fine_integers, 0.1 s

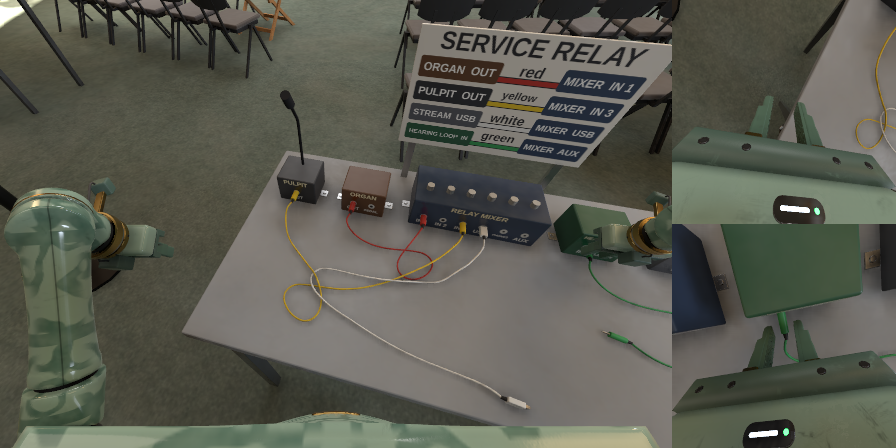R 470 -603 61, 34 -10 -93, -24 -97 2, 28. L 419 352 145, 39 -1 -92, -1 -100 1, 31. Base. Head 0 52. Camera 119 0 618, 61 0 -79, 0 -100 0
47041,-60298,6073,30111,-3551,5535,2759,41858,35200,14491,30681,-129,6190,3056,0,0,0,2,9091

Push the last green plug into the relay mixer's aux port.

44423,-60010,8944,30527,-1980,5669,2759,41802,35196,14525,30676,-129,6201,3056,-1,-1,-1,-3,9089
